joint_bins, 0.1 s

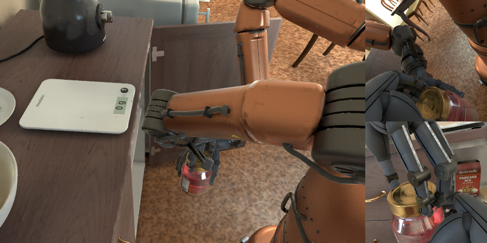R joints 37 60 4 132 -44 -63 35, 418 -142 258, 32 78 -53, 92 -38 0, 61, tips 11 4 104, 17 77 105, 4 77 105, -11 76 102. L joints -14 69 17 76 0 57 -107, 417 -137 320, 0 1 -100, 71 71 1, 51, tips 13 -11 105, 18 -74 107, 2 -75 105, -11 -70 102. Torso joints 10. Camera 545 310 845, -13 -73 -67, -99 11 7

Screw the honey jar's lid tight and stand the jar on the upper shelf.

128 128 128 128 128 128 128 146 128 128 128 128 128 128 128 128 128 128 128 128 125 133 129 118 122 143 117 114 128 128 128 128 128 128 128 128 128 128 128 128 128
